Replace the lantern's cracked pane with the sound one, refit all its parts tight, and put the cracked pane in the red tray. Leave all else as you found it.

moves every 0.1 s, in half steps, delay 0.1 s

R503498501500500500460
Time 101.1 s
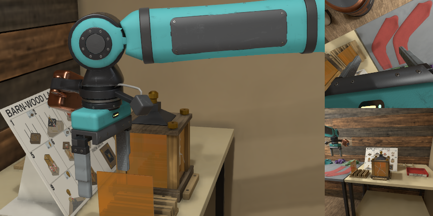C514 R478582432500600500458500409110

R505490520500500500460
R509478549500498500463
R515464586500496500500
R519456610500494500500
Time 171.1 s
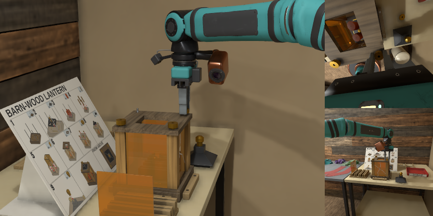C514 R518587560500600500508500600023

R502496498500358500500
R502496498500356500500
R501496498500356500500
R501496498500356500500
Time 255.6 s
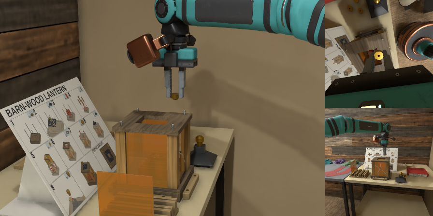C514 R512576561500600500590500456023

R514548627502590499500
R512552625503590501500
R512558623503590500500
R512564620503590500500
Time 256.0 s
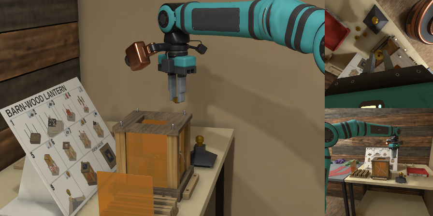C514 R514585582500600500556500417023

R513570614502590501500
R512576611502590501500
R510584605502590501500
R509590600502590500500
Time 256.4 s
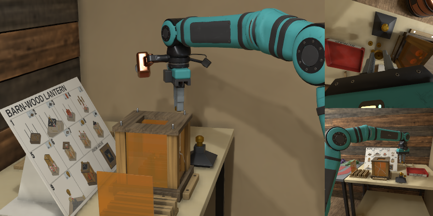C514 R516596599500600500513500401023

R508600591502590500500
R507606580502590500500
R506614562502590500500
R505616547502584499500
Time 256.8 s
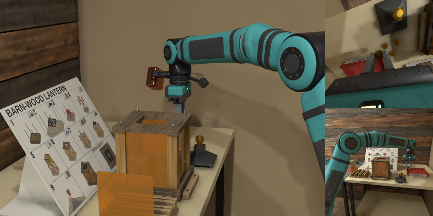C514 R517613615500600500462500408023

R504602527502566499500
R501580512502544499500
R498558501500522500500
R500542497
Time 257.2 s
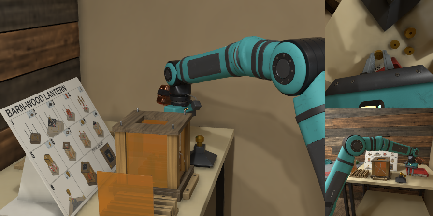C514 R517631620500600500430500428023

R500524497
hold
hold
hold
R501498499500500500515
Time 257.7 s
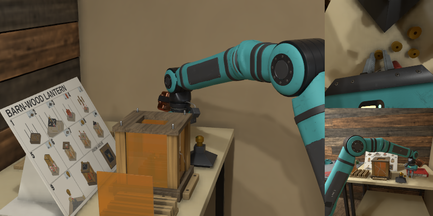C514 R517634620500600500430500429023

hold
hold
hold
R500482497
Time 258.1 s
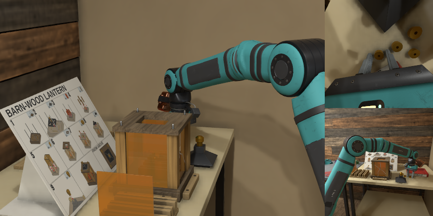C514 R518634620500600500430500429038

R500458497
R500424494501496501524
R500394489501492501500
R496374479500486500500
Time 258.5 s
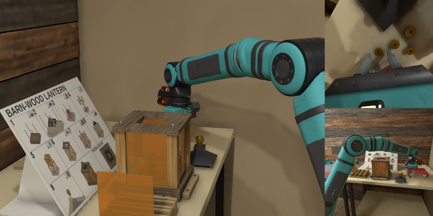C514 R517627620500600500430500428055

R491366465500484500500
R486368450500482500500
R483374432500482500500
R480384420500484500500
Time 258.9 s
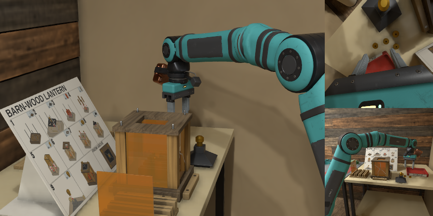C514 R516606614500600500437500422062

R475394407500484500500
R472406396500484500500
R471416388500482500500
R468428379500482500500
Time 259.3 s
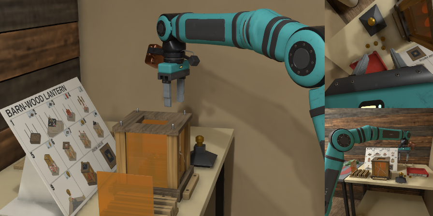C514 R512589599500600501445500416062

R467436376500482500500
R466444371500484500500
R465454368500484500500
R464464367498484501500
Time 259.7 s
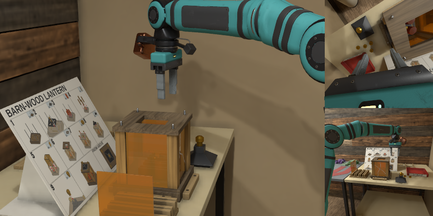C514 R505578576500600501455501411062

R464472364498482501500
R463480363498482501500
R462488362500482500500
R464500366500484500500
